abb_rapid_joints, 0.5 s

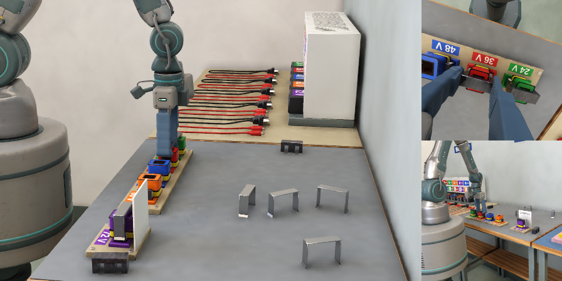R joints 13 21 134 0 24 11, 402 -83 58, 1 0 -100, 39 92 0, 54. Torso joints 163. Camera 152 -1392 481, 25 92 -29, 97 -26 0
MoveAbsJ [12.6,21.4,134.2,0.1,23.5,10.5], vmax, fine, tool0;
g_MoveTo 54.3;
Set_torso [162.7];

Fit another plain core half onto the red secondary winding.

MoveAbsJ [12.6,21.8,134.2,-0.1,23.2,10.8], vmax, fine, tool0;
g_MoveTo 69.3;
